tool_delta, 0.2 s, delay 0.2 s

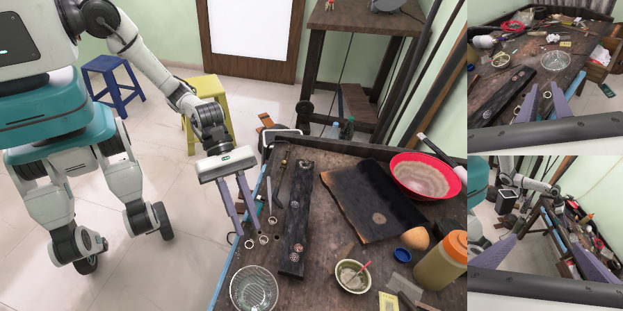R -478 290 293, 82 50 28, 52 -42 -74, 128. L 11 500 300, 31 58 -75, -92 -1 -39, 27. Camera 553, -2 69 72, 100 4 0

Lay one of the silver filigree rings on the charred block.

R500500500 L493500500503500498500
